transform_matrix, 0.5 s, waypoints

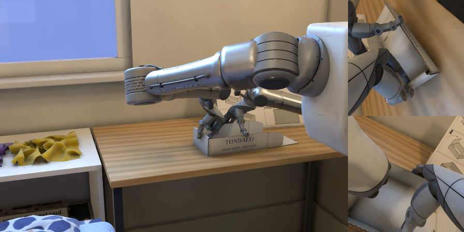R 665 62 811, -11 25 -96, 99 2 -11, 104, tips 6 -40 114, 25 133 120, 6 132 121, -11 133 118. L 654 179 814, 28 38 -88, -17 92 34, 5, tips 15 -30 133, 19 -56 129, 7 -47 74, -11 -44 66. Base. Camera -709 713 1305, 92 -28 -27, -29 -96 -1
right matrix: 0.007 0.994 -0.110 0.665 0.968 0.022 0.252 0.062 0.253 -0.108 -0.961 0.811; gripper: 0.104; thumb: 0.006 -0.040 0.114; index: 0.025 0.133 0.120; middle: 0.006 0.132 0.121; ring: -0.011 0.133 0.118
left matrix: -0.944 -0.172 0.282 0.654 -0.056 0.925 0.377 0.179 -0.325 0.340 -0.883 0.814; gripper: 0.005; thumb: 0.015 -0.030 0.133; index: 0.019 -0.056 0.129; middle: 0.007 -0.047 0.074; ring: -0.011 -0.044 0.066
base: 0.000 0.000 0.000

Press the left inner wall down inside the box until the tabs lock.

right matrix: 0.006 0.997 -0.082 0.666 0.967 0.016 0.256 0.064 0.256 -0.081 -0.963 0.804; thumb: 0.005 -0.034 0.118; index: 0.024 0.133 0.120; middle: 0.007 0.133 0.121; ring: -0.011 0.132 0.118
left matrix: -0.947 -0.171 0.273 0.656 -0.057 0.923 0.381 0.188 -0.317 0.346 -0.883 0.807; gripper: 0.000; thumb: 0.019 -0.068 0.117; index: 0.022 -0.039 0.121; middle: 0.007 -0.047 0.069; ring: -0.011 -0.045 0.061
base: 0.000 0.000 0.001
